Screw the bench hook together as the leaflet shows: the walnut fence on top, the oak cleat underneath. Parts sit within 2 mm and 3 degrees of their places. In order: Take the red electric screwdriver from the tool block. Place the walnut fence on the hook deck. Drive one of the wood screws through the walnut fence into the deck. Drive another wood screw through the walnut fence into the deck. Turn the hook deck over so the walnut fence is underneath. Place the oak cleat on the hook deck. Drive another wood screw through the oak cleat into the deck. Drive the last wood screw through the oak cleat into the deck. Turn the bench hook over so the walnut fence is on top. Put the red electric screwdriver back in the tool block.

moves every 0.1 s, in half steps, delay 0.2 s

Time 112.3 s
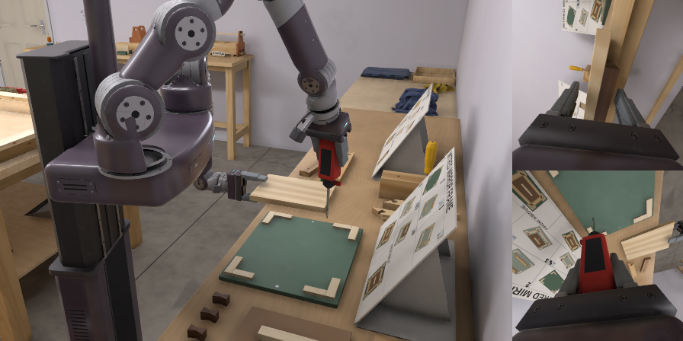C523 R545601498524592532420500560046e493491462 L509664592592499462501600500066e455598600

hold
R491500476 L476498509
R484500453500502500500 L452498518
R482498424500510500500 L443498518
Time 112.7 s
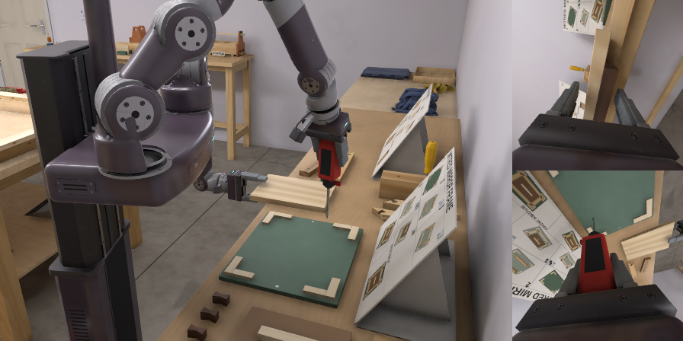C523 R544601496524592532420500560046e493491462 L508665593592498462502600500066e454599600

R484496400500520500500 L447498515
R489496389500526500500 L467498509
R496496390500526500500 L488498503
R505498390498528499500
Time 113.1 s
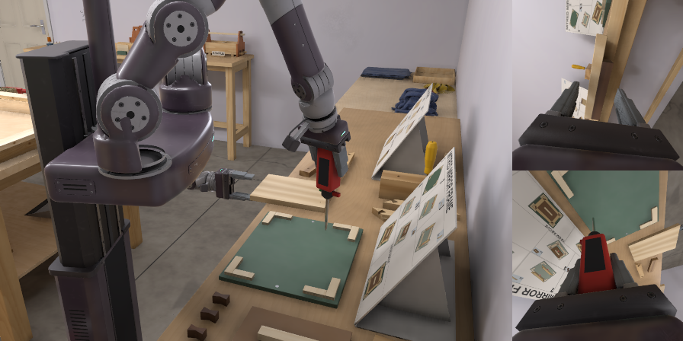C523 R541600477528591529428500569046e491487452 L498665596593498462502600500066e446600598

R511500390497528501500
R515502390499528502500
R522504391500528500500
R529508394498528499500
